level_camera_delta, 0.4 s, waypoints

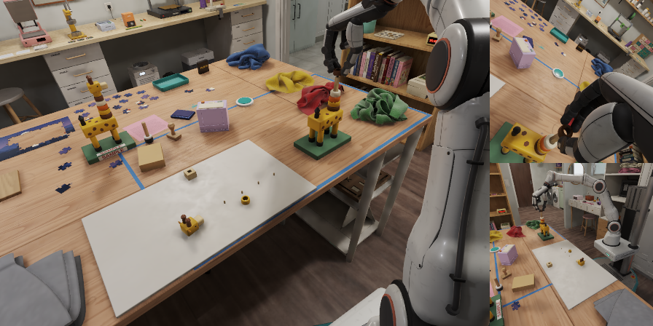R 256 324 833, -2 100 3, -56 -4 83, 18, tips 21 44 177, 34 84 178, 8 82 178, -15 60 80, -31 59 72. Base. Camera 586, -4 63 78, 100 7 0

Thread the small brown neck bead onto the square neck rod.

R500528500500500500485t501515496i499492498m500494497r500500500l501500500 B500500500
